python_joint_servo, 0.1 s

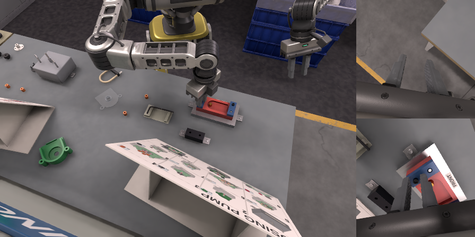R joints 91 15 -86 91 -88 94 -142, 431 -4 67, 0 0 -100, -62 78 0, 17. L joints 69 81 -57 130 -108 92 44, 395 345 101, 40 14 -90, 0 -99 -16, 34. Torso joints 289. Base. Camera 838 -137 673, -50 6 -86, 16 99 -2
right.servo_j([1.596, 0.257, -1.496, 1.582, -1.545, 1.647, -2.486])
right.gripper.move(0.017)
left.servo_j([1.206, 1.420, -0.995, 2.275, -1.879, 1.597, 0.765])
left.gripper.move(0.034)
torso.move(0.289)
base.move(0.000, 0.000, 0.000)

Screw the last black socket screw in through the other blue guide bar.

right.servo_j([1.592, 0.257, -1.491, 1.581, -1.547, 1.652, -2.888])
